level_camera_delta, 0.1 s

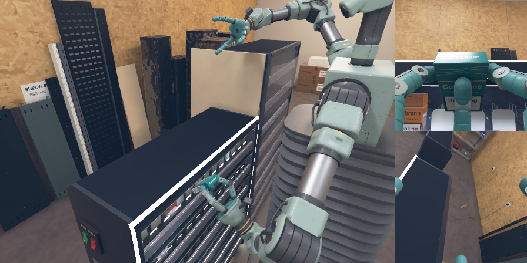R 111 89 1055, -69 29 -66, -71 -12 69, 142, tips 0 -82 147, 71 41 147, -71 41 147. L 33 513 616, -69 -56 46, 72 -42 56, 42, tips 0 39 146, 29 -20 149, 9 8 129. Camera 616, 0 45 89, 100 0 0

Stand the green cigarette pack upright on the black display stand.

R499500500 L499450469488500483486t500489497i495507498m500499500
